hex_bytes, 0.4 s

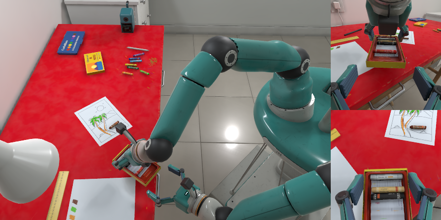R -134 772 453, -51 78 37, 60 0 80, 78. L -21 776 369, -79 17 59, 60 0 80, 96. Camera 843, 0 76 64, 100 0 0

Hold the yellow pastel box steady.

80080080080080080040D7E77FA976800800800000
